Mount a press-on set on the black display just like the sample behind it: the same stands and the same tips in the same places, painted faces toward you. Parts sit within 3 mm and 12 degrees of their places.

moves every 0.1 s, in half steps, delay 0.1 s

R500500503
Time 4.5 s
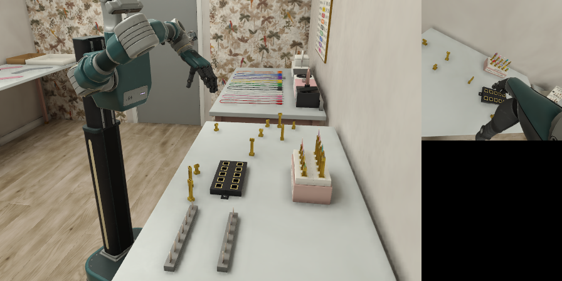C522 R488575565500600500585500447096t515488623i521606624m504606625r487607622l472604602e446523498

Rm500498500
Ri498500500m500481499r500489501l500498501
Ri496500500m500456485r500458494l502476507
Ri495500500m502444462r502436467l506446496
Rm502458456r503448447l507438468
Ri498500500m502481468r502475456l504462454
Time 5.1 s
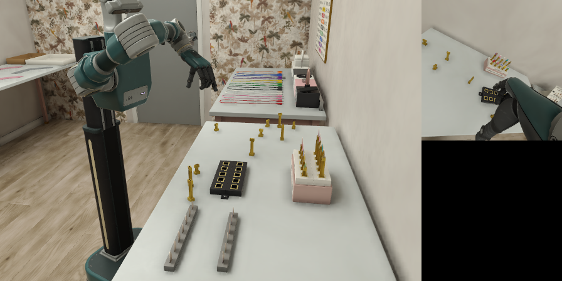C522 R489575565500600500585500447077t515488623i517605624m505553600r488551604l476564606e446523498

Rl502488462
Rm500499494l500500484
Ri500499500m500500495r500501495l501500494
R498498504t500506501i499494501
R498494504t500511501i499489501e491486502
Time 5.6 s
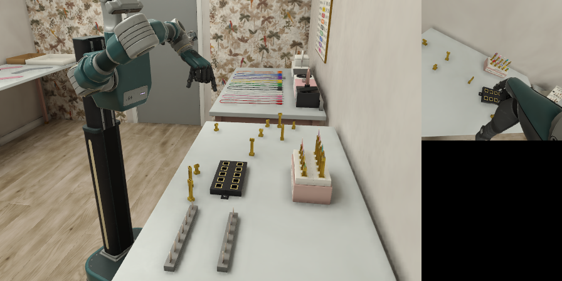C522 R489575565500600500585500447071t515488623i516604624m506543575r490539568l479539560e446523498

R500492503t500512501i500485501e490482503
Rt500513500i500486500
Rt500513500i500487500
Rt500513500i500488500
Rt500513500i500487500
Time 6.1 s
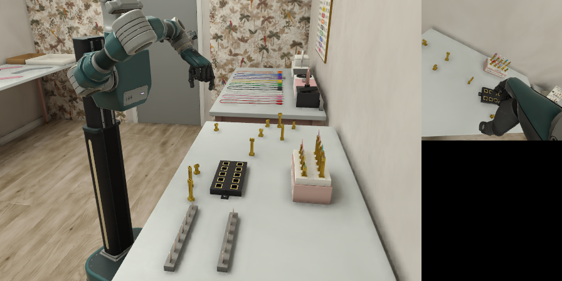C522 R489574565500600500585500447041t515507624i515583625m506543574r490540566l479539559e445520498

Rt500512500i500488500
R498500504t500510500i500488500
R498500507t500509500i500495500
Rt500509500i500495500
R498498504t500502499i500495499
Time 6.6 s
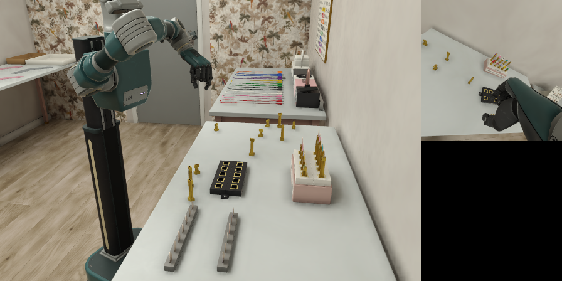C522 R488574565500600500585500447017t515524624i515568625m506543574r490540566l479539559e445520499

Rt501513496i502482495m500500498r500500498l500501498
Rt500502500i500498500m500500501r500501500l500500501
Rt500510498i501493498m500500499r500501499l500500499
Rt499495502i498508503m500500501r500500501l500500501 B499501501
Rt500503499i500497499r500500499 B496508509
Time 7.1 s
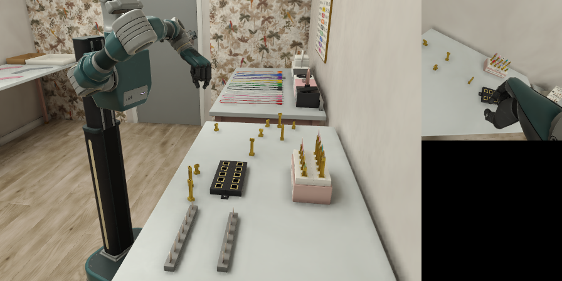C522 R488573565500600500585500447003t515533623i516558624m506543573r490541566l479539559e445520499

Rt500495502i499506502r500500501 B490519522
B483532537
Rt500497501 B477543549
B472550558
B469554563
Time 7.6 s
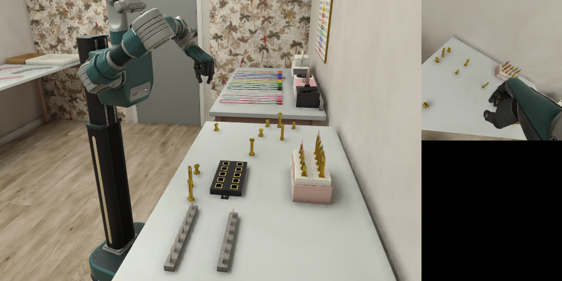C522 R491573593500600501591500458010t515529624i515563626m506543574r490540567l478539559e455520518

B468555564
B470552561
B474546554
B479538545
B485528532
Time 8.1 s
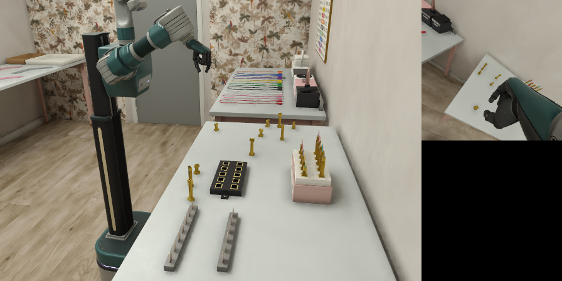C522 R488573645500600500598500478009t515529624i515564626m506543574r490540567l478539559e468520563

B492515518
hold
hold
hold
R497500505
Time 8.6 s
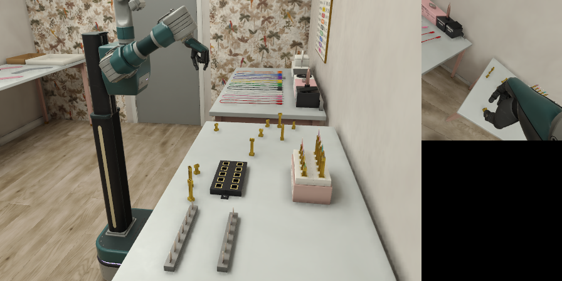C522 R486573653500600501598500483009t515529624i515564626m506543574r490540567l478539559e470520576

hold
hold
hold
hold
hold
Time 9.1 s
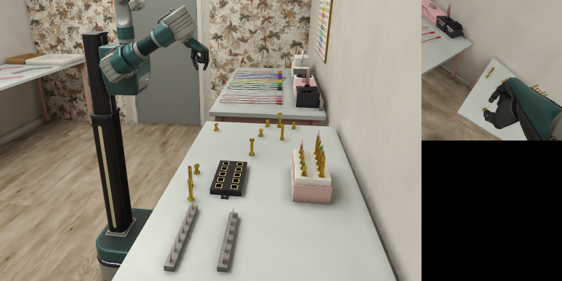C522 R486573654500600501598500483009t515529624i515564626m506543574r490540567l478539559e470520576

R497502505501500502500
R493504508505502503500
R487510513508504507500e500498500
R481516518512508511500e497494500
R476520525518512516500e497496500
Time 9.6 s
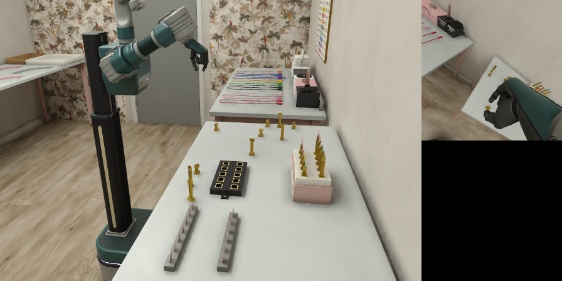C522 R484575656497600505598504481009t515529624i515564626m506543574r490540567l478539559e471520576

R471524528525516521500e497498500
R465526533529520526500e497498497
R458526537531524532500e499498498
R452526542533530538500e499498498
R448522547537538542500e497496500
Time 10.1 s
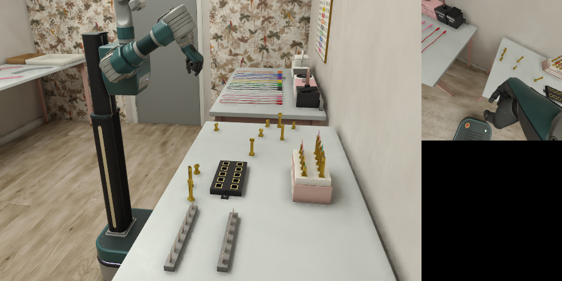C522 R475581665477592531589533468009t515529624i515564626m506543574r490540567l478539559e470519576

R444518551538548549500e497496500
R442510552538556557500e497496500
R444502555536564563500e497498497
R449492557534574570500e497498497
R458482560532582577500e499498498
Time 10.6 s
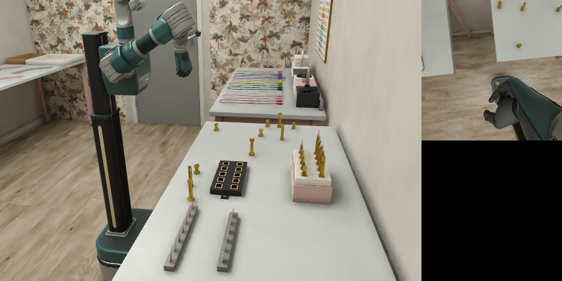C522 R460583680466559573539580454009t515529624i515564626m506543574r490540567l478539559e469517577

R471476560530590584500e497498497
R487470557526596592500e497500497
R504468553523600598500e499500496
R525468547519604603500e500500497
R543474540516608605500e502502499
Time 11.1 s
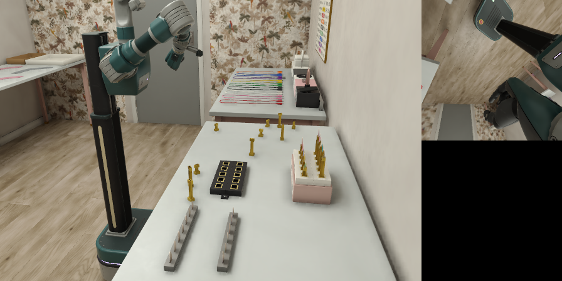C522 R459574696511525596438578487009t515529624i515564626m506543574r490540567l478539559e468515577

R560482529514610610500e500502497
R572492516514610610500
R585504500516612608500
R591514485518614604500
R593526468519616600500e497498500
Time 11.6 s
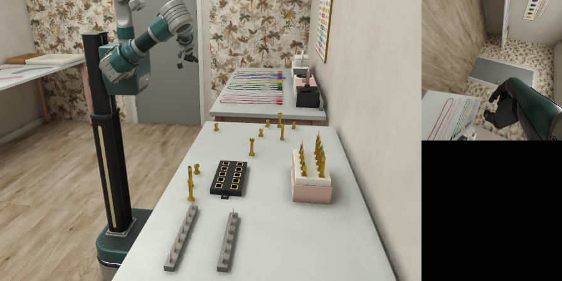C522 R480573698559553561431494572009t515529624i515564626m506543574r490540567l478539559e467515578

R592538451520618594500e496492501
R585544436521616586500e497494503
R575550424521616576500e498496501
R565554411520616566500e497496503
R550556403518614557500e497496503
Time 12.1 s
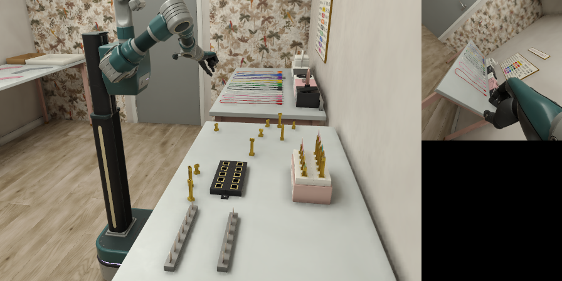C522 R502586680540590519545463581009t515529624i515564626m506543574r490540567l478539559e467514578

R538552397516610549500e498494504
R524548396512604540500e497492505
R511542396507598531500e497494505
R499538400502592524500e499496506
R490530405500584518500e499494506
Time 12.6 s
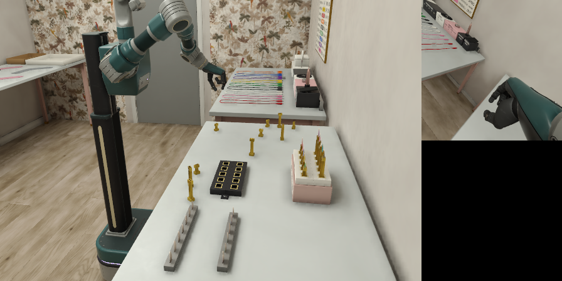C522 R508599652515599507599485502009t515529624i515564626m506543574r490540567l478539559e466513578

R485524415497574513500e499494506
R479516424495566509500e498496504
R478512435493556508500e499498506
R480508447494546505500
R482504458493536503500
